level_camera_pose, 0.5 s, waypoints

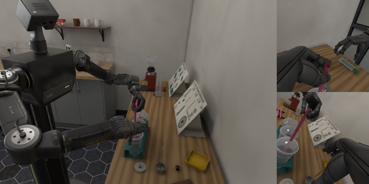R 8 543 648, 11 96 26, 65 -27 71, 81, tips 13 -12 103, 18 87 105, 3 91 105, -11 91 102, -23 88 86. L -5 502 818, -34 64 -69, -89 1 45, 8, tips 13 -30 104, 20 -50 105, 5 -51 105, -8 -35 52, -18 -33 47. Base. Camera 808, 1 43 90, 100 -2 0
R502636412511596526565473571081t500500500i500500500m500500500r500500500l500500500 L499626455466564431411501545008t500500500i500500500m500500500r500500500l500500500 B500500500

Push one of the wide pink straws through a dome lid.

Rt500500499i500503499m500499500l500501499 L499645455467565431411502545000t499497499i500501499m500502500
